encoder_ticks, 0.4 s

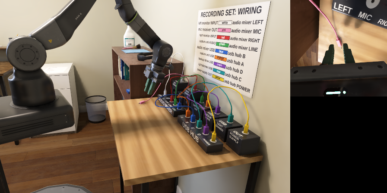R joints 1 57 74 16 62 -12, 577 -14 831, -21 24 -95, 1 -97 -25, 22. Torso joints 478. Base. Camera 19 -835 1153, 52 79 -34, 84 -55 0
2055,2702,2888,2228,2752,1914,22,478,0,0,2048

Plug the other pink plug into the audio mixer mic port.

2046,2734,2923,2241,2686,1899,22,478,0,0,2048
